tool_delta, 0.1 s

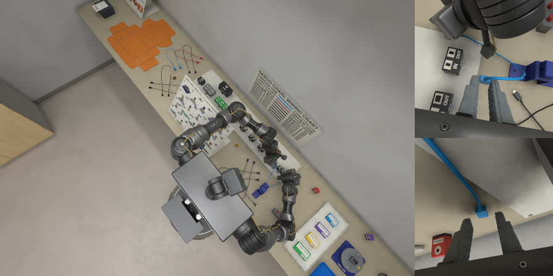R 726 1476 228, 66 74 13, -20 0 98, 33. L 527 1367 283, 37 81 -46, -78 0 -63, 15. Base. Camera 2284, 6 94 32, 100 -6 0

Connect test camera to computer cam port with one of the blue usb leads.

R505499508500500500500 L500500500500500500485 B500500500
